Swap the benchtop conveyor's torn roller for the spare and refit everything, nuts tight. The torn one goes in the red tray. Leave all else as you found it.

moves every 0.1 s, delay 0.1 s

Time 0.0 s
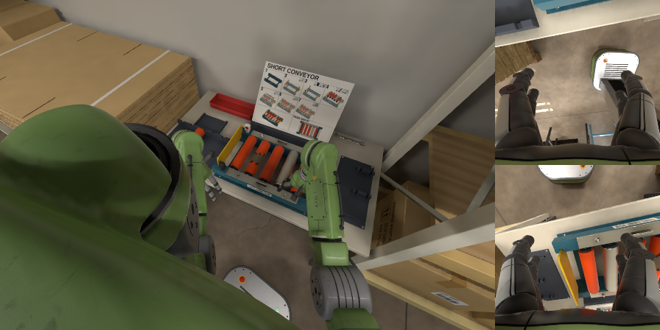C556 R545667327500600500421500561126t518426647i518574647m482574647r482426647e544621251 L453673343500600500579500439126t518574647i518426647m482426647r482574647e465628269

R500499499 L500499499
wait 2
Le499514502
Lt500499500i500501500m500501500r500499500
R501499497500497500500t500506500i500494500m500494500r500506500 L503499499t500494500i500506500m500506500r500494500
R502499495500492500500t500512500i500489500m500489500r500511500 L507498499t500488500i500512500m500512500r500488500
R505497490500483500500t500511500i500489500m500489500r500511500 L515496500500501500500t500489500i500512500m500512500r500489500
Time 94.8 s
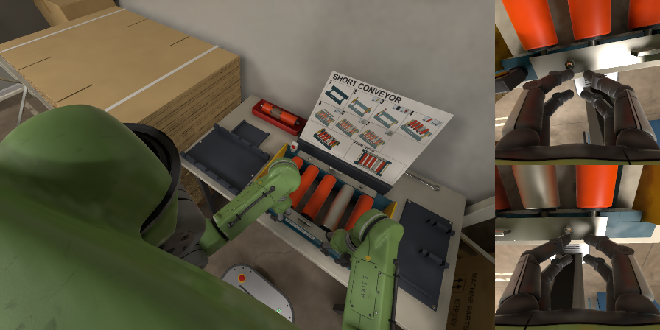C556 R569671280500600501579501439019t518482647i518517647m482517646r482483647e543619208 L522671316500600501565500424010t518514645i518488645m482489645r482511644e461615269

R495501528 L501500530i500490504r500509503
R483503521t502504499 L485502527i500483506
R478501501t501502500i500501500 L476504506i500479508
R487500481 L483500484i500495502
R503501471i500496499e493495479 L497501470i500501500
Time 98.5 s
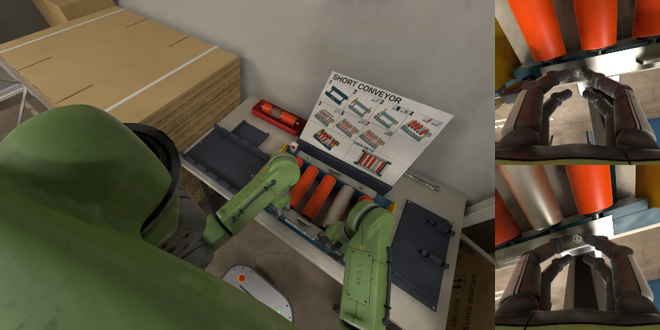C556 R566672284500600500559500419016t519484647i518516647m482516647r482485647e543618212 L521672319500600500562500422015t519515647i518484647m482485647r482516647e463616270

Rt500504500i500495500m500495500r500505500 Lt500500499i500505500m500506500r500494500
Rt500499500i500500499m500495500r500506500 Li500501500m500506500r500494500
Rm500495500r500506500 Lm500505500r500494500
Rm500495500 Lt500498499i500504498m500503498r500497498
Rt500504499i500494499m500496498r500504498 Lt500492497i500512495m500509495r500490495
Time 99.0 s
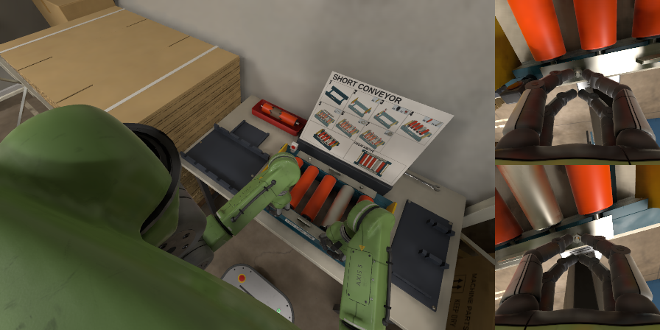C556 R566672284500600500559500419011t519486647i518513646m482508647r482493647e543618212 L521672319500600500562500422011t519514646i518487647m482493647r482508647e463616270

Rt500510497i500486496m500489494r500511494 Lt500486495i500520492m500517491r500483491
Rt500515494i500479491m500482489r500519489 Lt500485493i500523489m500519489r500481489
Rt500515493i500478489m500481489r500520488 Lt500486494
R500500500500501500500m500481490 L499501499500501500500t500490496i500518492m500516492r500484492
R499502500500507500500t500511496i500482492m500484492r500517491 L499503499499507501500t500493497r500484492
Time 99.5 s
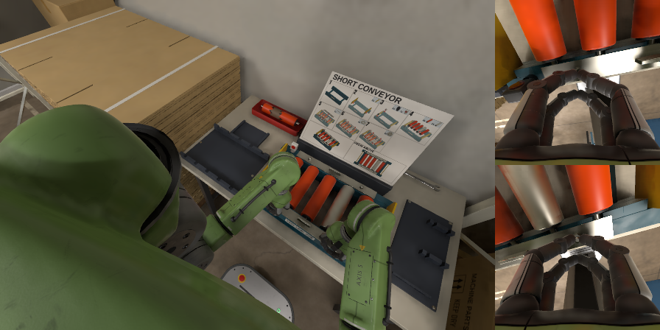C556 R567671285501600500559500419000t519494644i518508645m482506645r482496646e543618212 L521671320500600500562500422000t519507644i518493645m482495645r482506645e463616270

R498503501500514501500t500507497m500483491 L498503500499514501500t500492496i500517491m500517491r500483491
R498503502500518501500t500508496i500483492m500482490r500518490 L498503501499519501500i500518491m500518490r500482490
R498503502499520501500 L498503501500520500500
R498503502499520500500 L498503501500520500500
R498503502500520501500 L498503502499520501500
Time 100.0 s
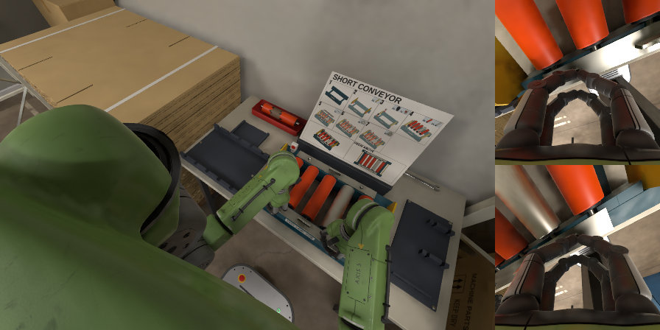C556 R566671286500600500535500406000t519494644i518508645m482506645r482496646e544620213 L521671321501600501540500408000t519506644i518492645m482495645r482506645e463616270

R498503502500519501500 L498503502499520501500
R498503502500520501500 L499503502499520501500
R498503503499520501500 L499503501500520501500
R499503503499520501500 L499503502500521500500
R499503503500520501500 L499504502499521500500
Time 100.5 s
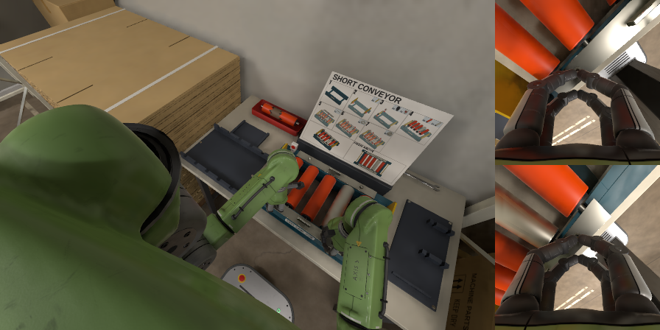C556 R566671287500600500501500400000t518493644i518509645m482506645r482496646e544622214 L520671322500600501506501400000t519506644i518492646m482495645r482506645e464618271

R500503503500519500500 L500504502499519501500
R500503502500513501500 L500504501500513501500
Ri500482491m500481490r500519489
Rt500505497i500487494m500487493r500513493 L499504499t499495498i500513493m500512494r500488494
Rt500497500i500498498m500500498r500499498 Lt499504501i500502498m500499499r500501499
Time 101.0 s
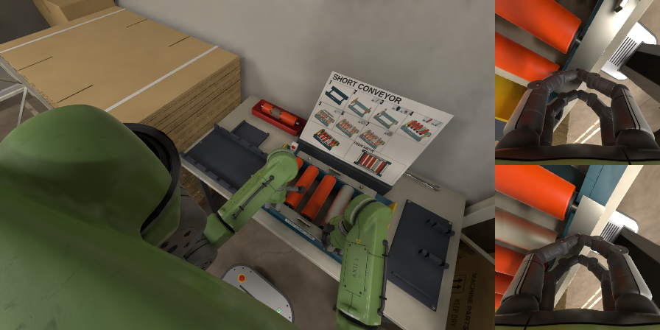C556 R566671288500600500480500402000t518493644i518509645m482506645r482496646e545623216 L521671323501600501484501401000t519507644i518491646m482495645r482506645e464619271

Rt500490502i500508501m500510501r500488501 Lt499510502i500492500m500489501r500511501
Rt501489503i500510502m500512501r500487501 Lt499512503i500490501m500488501r500512501
Rt501488504i500511503m500510502 Lt500509502i500489502e502507502
R499501500500500500500t501493502 Lt500503501i500492502
Rt500497501i500503501 Li500498501
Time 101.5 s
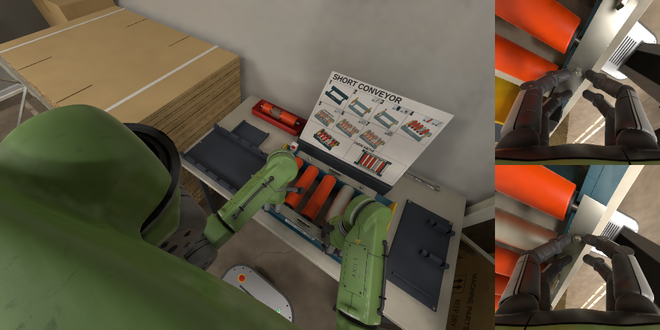C556 R566672288500600500480500402020t519482647i518518646m482517646r482483646e544623215 L520672323500600500484500401021t518518646i518482646m482484646r482517646e464620271

Rt500499500
Rt500502499i500501500
Li500501500
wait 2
Li500501500
hold
R499500498
Li500501500
hold
